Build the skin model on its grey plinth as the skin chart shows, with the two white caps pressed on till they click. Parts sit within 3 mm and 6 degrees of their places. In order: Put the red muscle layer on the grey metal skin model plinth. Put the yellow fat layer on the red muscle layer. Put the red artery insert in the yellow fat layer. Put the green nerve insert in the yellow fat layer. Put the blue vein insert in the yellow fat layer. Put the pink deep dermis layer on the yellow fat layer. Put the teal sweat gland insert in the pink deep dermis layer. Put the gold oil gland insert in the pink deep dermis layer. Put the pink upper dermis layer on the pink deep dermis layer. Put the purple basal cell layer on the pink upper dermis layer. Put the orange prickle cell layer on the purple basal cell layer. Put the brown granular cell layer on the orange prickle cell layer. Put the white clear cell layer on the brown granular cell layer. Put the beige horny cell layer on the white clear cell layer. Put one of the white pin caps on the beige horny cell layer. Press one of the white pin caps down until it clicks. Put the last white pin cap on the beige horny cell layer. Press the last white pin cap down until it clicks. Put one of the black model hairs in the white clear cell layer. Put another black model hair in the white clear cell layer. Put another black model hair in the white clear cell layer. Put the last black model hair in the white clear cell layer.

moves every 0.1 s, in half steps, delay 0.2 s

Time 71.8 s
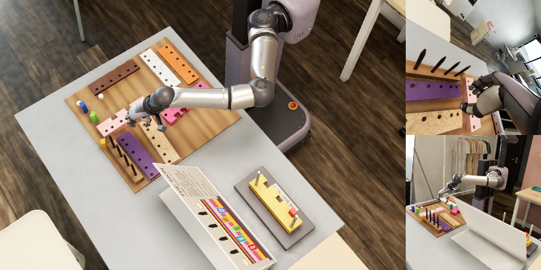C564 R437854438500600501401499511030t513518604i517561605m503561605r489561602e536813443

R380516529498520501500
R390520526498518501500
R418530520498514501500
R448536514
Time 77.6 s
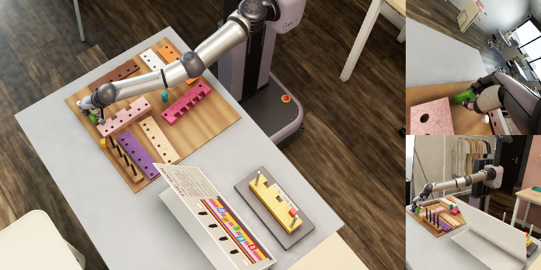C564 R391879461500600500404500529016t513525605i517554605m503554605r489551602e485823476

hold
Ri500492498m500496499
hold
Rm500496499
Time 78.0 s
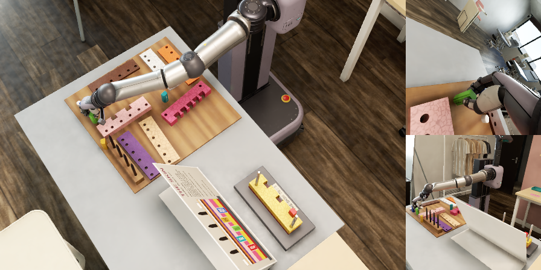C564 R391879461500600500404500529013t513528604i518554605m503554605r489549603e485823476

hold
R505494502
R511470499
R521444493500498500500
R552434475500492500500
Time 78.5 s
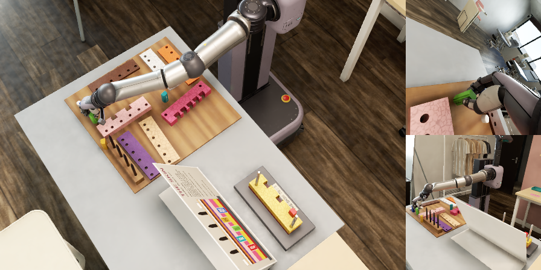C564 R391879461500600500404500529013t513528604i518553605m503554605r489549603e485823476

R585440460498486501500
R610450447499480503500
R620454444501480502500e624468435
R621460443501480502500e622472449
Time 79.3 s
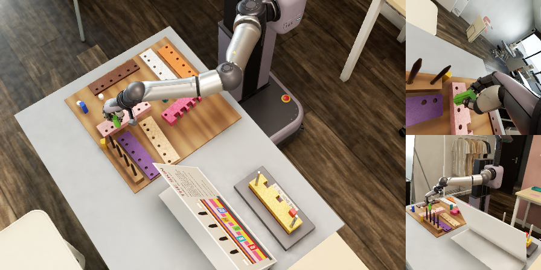C564 R419862447499600499401499513013t513528604i518553605m503554605r489549603e517813458

R621464443502482499500e606480501
R621464443500482500500e603486507
R621462443500482500500e600488513
R621462443500480500500e592494517
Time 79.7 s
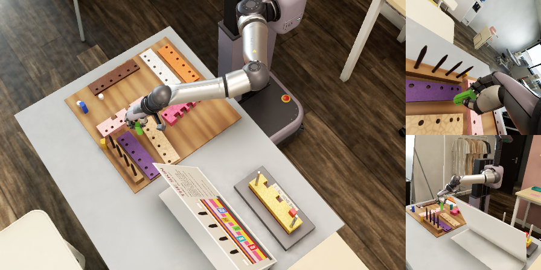C564 R440856436499600499400499501012t513528604i518553605m503554605r489549603e537808455

R620462444499480498500e589492523
R620464444500480500500e581496525
R620464444500480500500e576498528
R621462443500480500500e570498531
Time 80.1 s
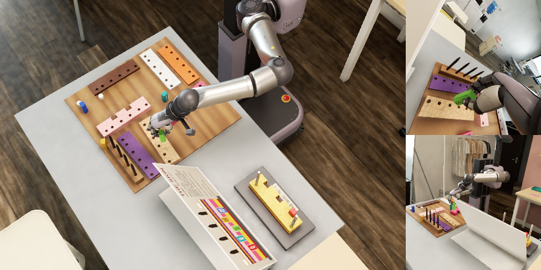C564 R462850426498600499401498489012t513528604i518553605m503554605r489549603e555807458

R621462443500480500500e564498532
R621464443500482500500e557500531
R620464444500482500500e550498530
R620464444500480500500e542498528
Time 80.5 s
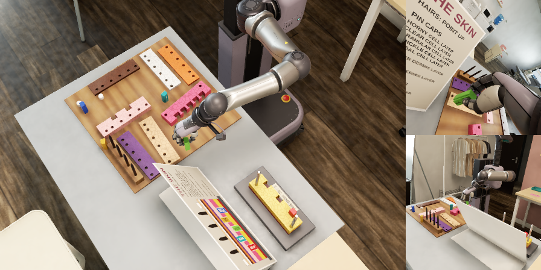C564 R483843415498600499403498477012t513528604i518553605m503554605r489549603e569806464

R620462444500480500500e533494524
R620462444499480498500e527496522
R621462446499480498500e520492517
R621464446500480500500e516498514
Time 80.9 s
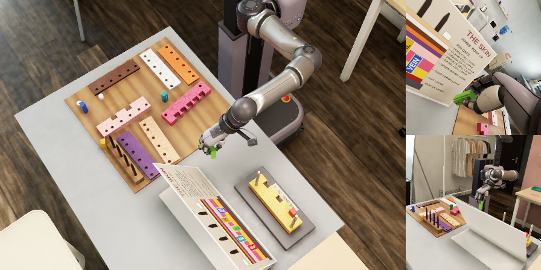C564 R504837404498600499406498466012t513528604i518553605m503554605r489549603e577806469

R621466446500478500500
R620478444500470500500
R618492445500466500500
R614514447498472501500
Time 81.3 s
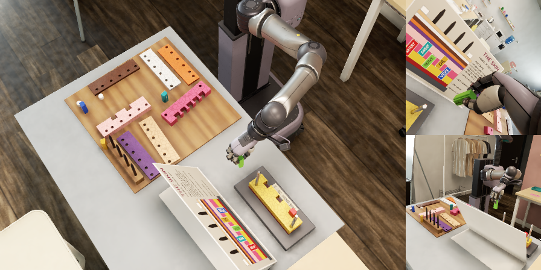C564 R525831394498600498411498455012t513528604i518553605m503554605r489549603e580805472

R609538450497484499500e497528490
R595570457e495546487
R574596465499498498500e494556485
R551614478
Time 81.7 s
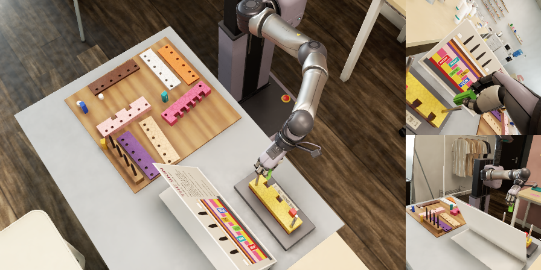C564 R546833384498600498420497441012t513528604i518553605m503554605r489549603e580806472

R534618487
R518604495
R509580500
R503544501
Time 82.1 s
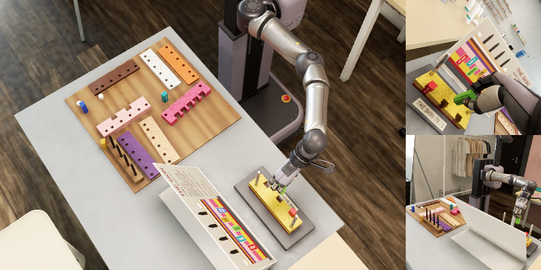C564 R556852378498600498420497440012t513528604i518553605m503554605r489549603e580816469

hold
R499502503t500510497i499492497m501494497
hold
hold
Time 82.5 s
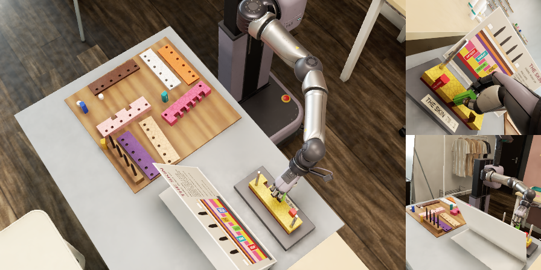C564 R558862378499600498420497440012t513528604i518553605m503553605r489549603e580821469

Ri500493498m500496499
hold
hold
hold
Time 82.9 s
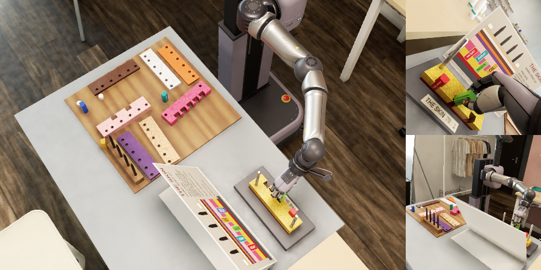C564 R557863378499600498420497440012t513527604i517552604m504553604r489549603e580821469

R500496504
R498494505
hold
hold
hold
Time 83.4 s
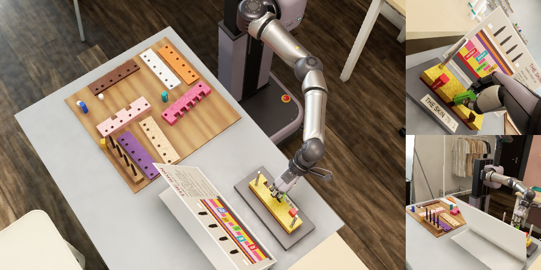C564 R557863378499600498420497440013t513527604i518552605m504553605r489549603e580821470

R503498501502502504500
R502500499505504504500
R502502499505506506500
R500504500505506506500
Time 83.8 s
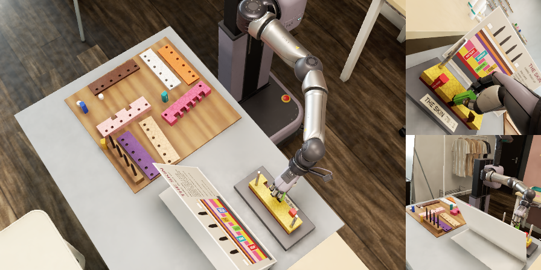C564 R557862378498600498420497440013t513527604i518552605m504553605r489549603e580821470

R503504501
R501506502
R501508502
R499510503
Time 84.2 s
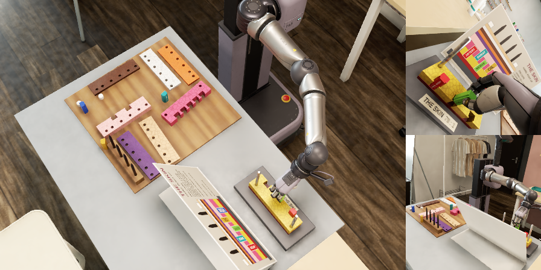C564 R557864377495600501418496443013t513527604i518552605m504553605r489549603e577822467

hold
hold
R502498504
hold
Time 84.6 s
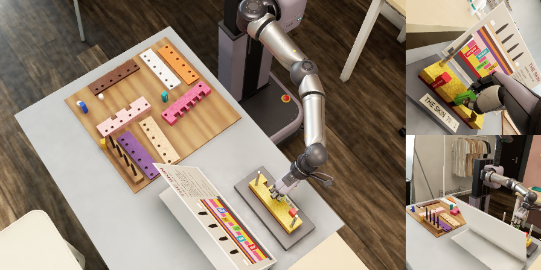C564 R557865377495600501418496443013t512527604i518552605m504553605r489549603e576823467

hold
R499508503
R499520503499502503500
R499528503t502511497m500495498
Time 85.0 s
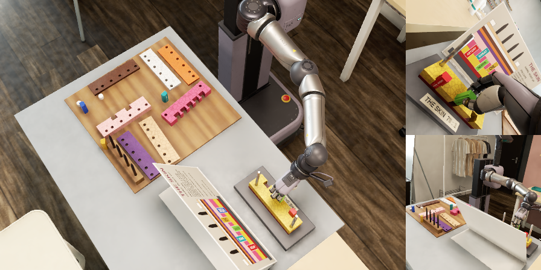C564 R557865377495600501418496443013t513527604i518552605m504553605r489549603e576823467

R502528504
R502516504
hold
hold
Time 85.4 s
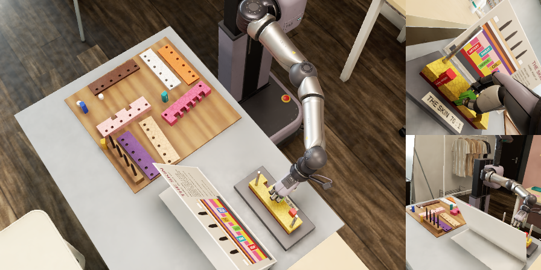C564 R557870377493600501418495443013t513527604i518552605m503553604r489549603e576825467

hold
Rt500506498i500497499m500498499
Rt500500499i500499500m500499500
Rt500498500i500502500m500501500r500502500
Rt500497500i500503500m500503500r500503500
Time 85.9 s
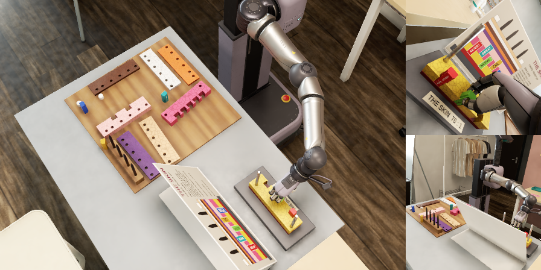C564 R557871377493600501418495443013t513527604i518553605m503553604r489549603e576826467

Rt500497500i500504500m500504500r500505500
Rt500496500i500504500m500504500r500504500
Rt500496500i500502500r500508500
Ri500502500
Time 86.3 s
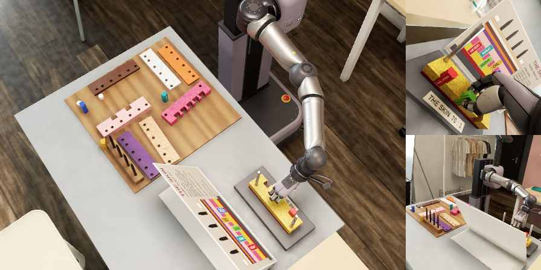C564 R557871377493600501418495443020t513523604i518556605m503556605r489553603e576826467

hold
hold
hold
R499468503e501494502
R497434504m500501500r500499500
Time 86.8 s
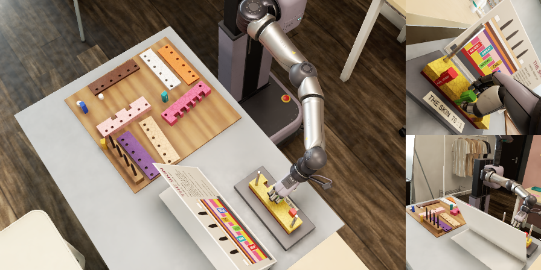C564 R557871377493600501418495443025t513520604i518559605m503558605r489560603e576826467

R489400508
R479382516
R458382527
R438392537t500498500i500502500m500502500r500502500
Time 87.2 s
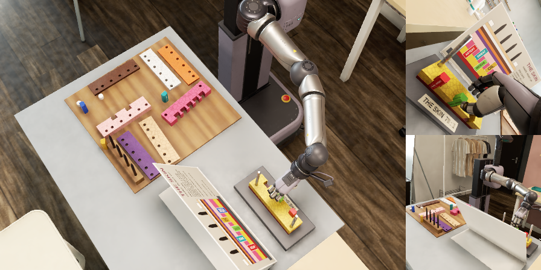C564 R557862377493600501418495443026t513520604i518559605m503559605r489560603e577822467

R416418546498500501500e526466527
R401444556496500505500e529480525
R390472562495500507500e528492528
R385492565493500508500e523492522
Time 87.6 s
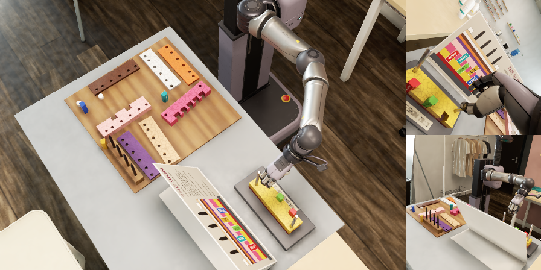C564 R547843383494600501418495443029t513519604i518560605m503561605r489561603e580812471

R386508567495500507500e515496515
R385514565495500507500e509498509
R385518565495500507500e501492502
R385518565495500507500e489484492
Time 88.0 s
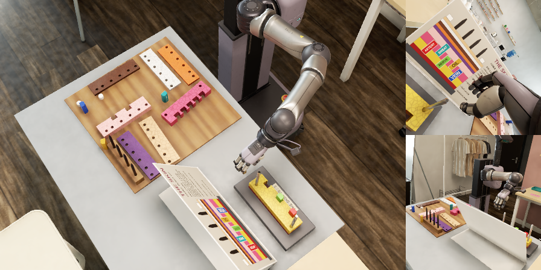C564 R527841393490599497418490443030t512518604i518561605m503561605r489561603e585811475

R383518566e482480487
R383518566496500505500e471476479
R383518566496500505500e465474476
R385518565495500507500e457468473
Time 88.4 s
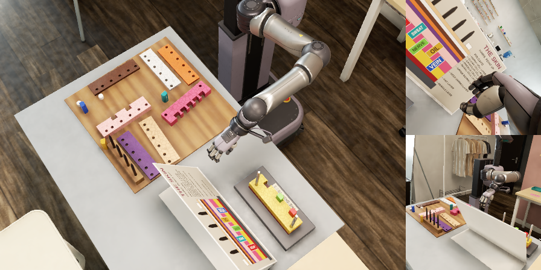C564 R506844405487599494419486443030t512518604i518561605m503561605r489561603e584808474

R385518565495500507500e447474467
R385518565495500507500e438476465
R385518565e429492458
R385518565496500505500
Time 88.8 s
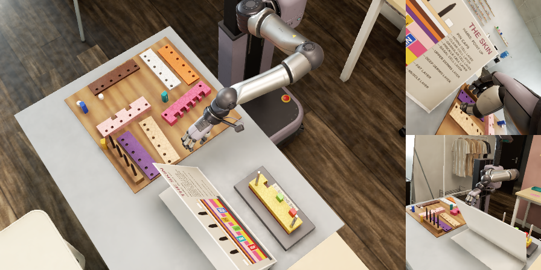C564 R488847414484598492419482443030t512518604i518561605m503561605r489561603e576803469

R385518565497500506500
R385518565495500507500
R385518565495498507500
R385518565494498505500e395536467
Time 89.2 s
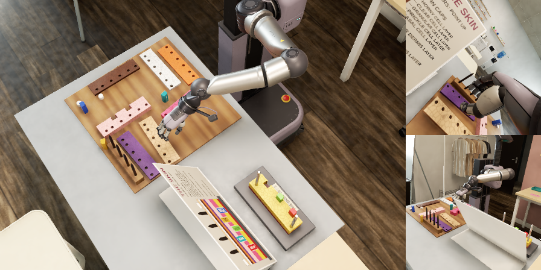C564 R465851427481598489420478444030t512518604i518561605m503561605r489561603e562802462

R385518565494500505500e388534475
R385516565495500507500
R387516564
R387518564497500506500
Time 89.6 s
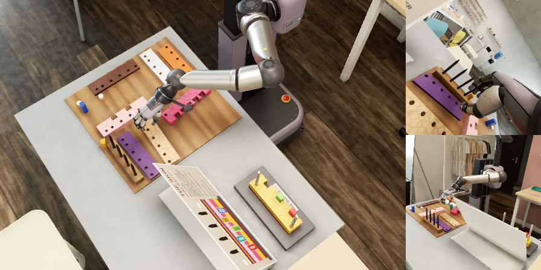C564 R444855438478596486421474445030t512518604i518561605m503561605r489561603e544808456

R387518564494500505500
R387518564494500505500
R387518564494500505500
R387518564496500505500
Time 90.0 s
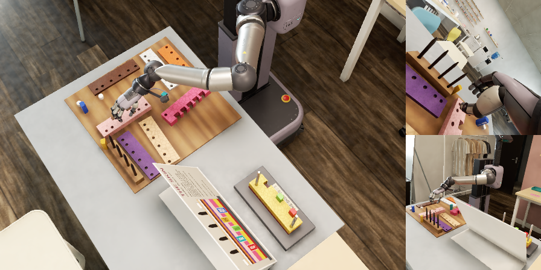C564 R423859449475595483422470445030t512518604i518561605m503561605r489561603e523812456

R387518564495500507500
R387518564
R389518563495500507500
R395518558
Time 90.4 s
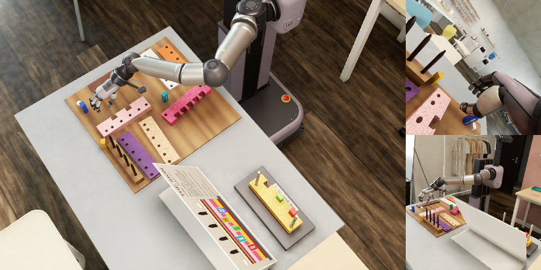C564 R403862460472594480423466446030t512518604i518561605m503561605r489561603e501816464

R419524544496500505500
R448528530
R475520513497500504500
R493510504
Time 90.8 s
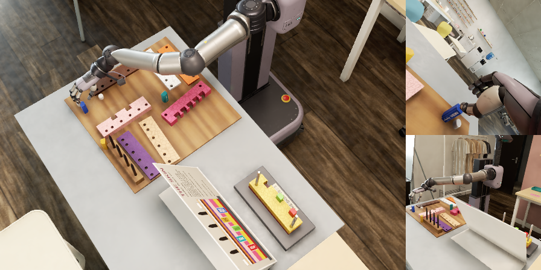C564 R385865470470593479424463446030t512518604i518561605m503561605r489561603e484819478

hold
hold
hold
hold
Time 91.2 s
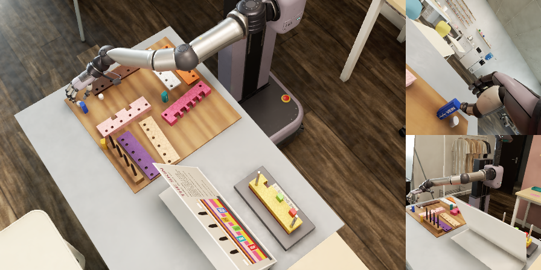C564 R380869473468592477425461447030t512518604i518561605m503561605r489561603e481820482

hold
R504498498
R505498497
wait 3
R504514500500502500500
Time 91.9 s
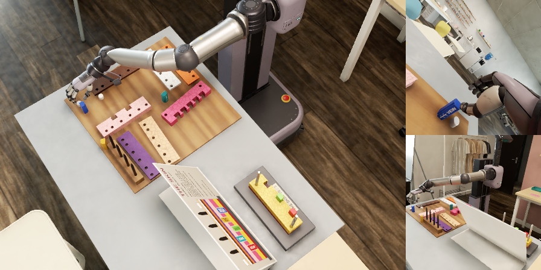C564 R380869472468592477425461447030t512518604i518561605m503561605r489561603e481820482

R507532501
R507542501
R504542500
R504538498
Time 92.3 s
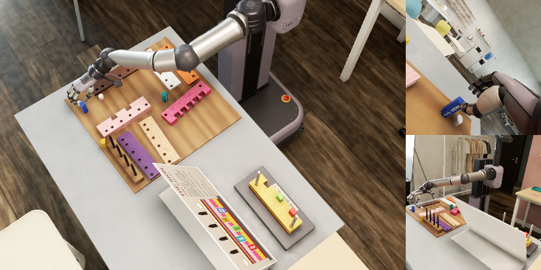C564 R381873472468592477424461448030t512518604i518561605m503561605r489561603e481820482

R503532501
R503520501
R503508501
hold
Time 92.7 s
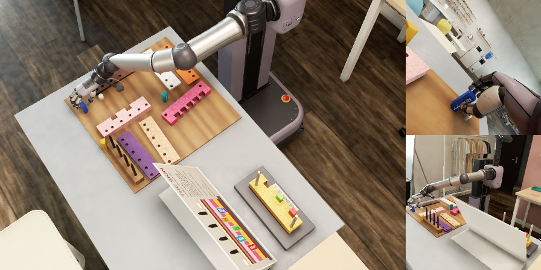C564 R381880472468592477424461448030t512518604i518561605m503561605r489561603e479821484

Rt500504500i500497500m500497500r500495500
Rt500511500i500489500m500489500r500487500
Rt500511500
Rt500503500i500496500m500497500r500496499
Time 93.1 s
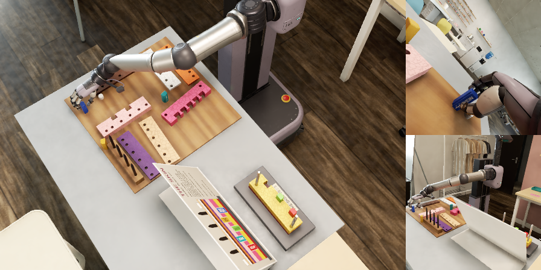C564 R381880472468592478424461448029t512519604i518560605m503561605r489560603e479822484

Rt501504498m500502499r501500499
Rt501510497i499497498m500501499
Rt501513496i499495498m500498499
Rt501510497
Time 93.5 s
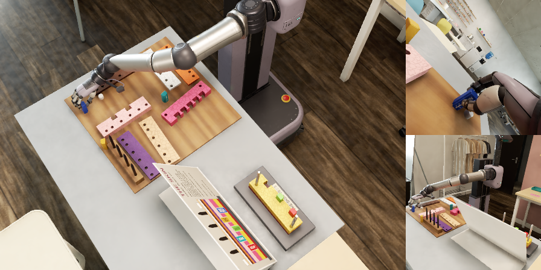C564 R381880472468592478424461447017t512525604i518554605m503554605r489551602e479822484

Rt501510497i500492498m500495499r500499500
hold
Rt501510497r500498500
Rt501511497i500492498
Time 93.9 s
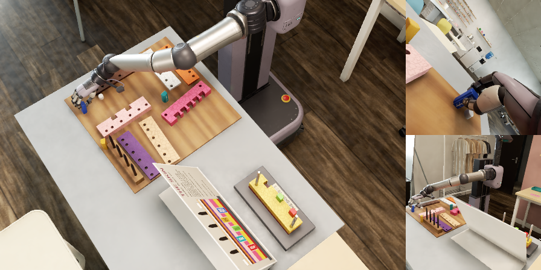C564 R381880472468592478424461448013t513528604i517554605m503554605r490551602e479822484

hold
hold
hold
hold
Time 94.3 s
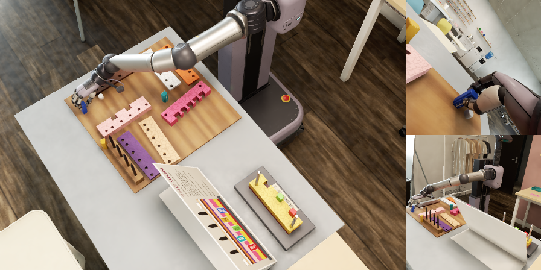C564 R381880472468592478424461448013t512527604i518553605m503554605r490549602e479822484

hold
R504468500
R512438496
R536412488t501513496m501495499r500499500
R565410477
R593424467502502499500e576418433
